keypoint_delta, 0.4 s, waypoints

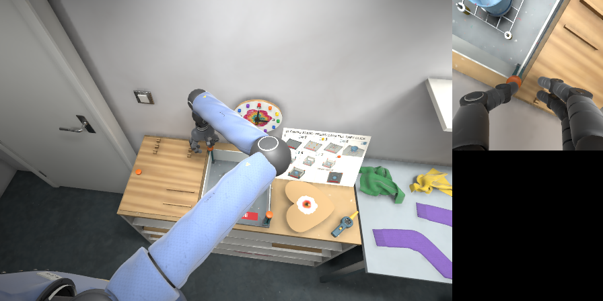R -115 1137 728, -2 100 3, -95 -1 -32, 36, tips 0 -29 176, 15 29 178, -15 30 179. Base. Camera 1312, 0 85 53, 100 0 0

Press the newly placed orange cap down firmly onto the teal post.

R500513499503500502495499499t500498501i500501500m500499500 B500500500
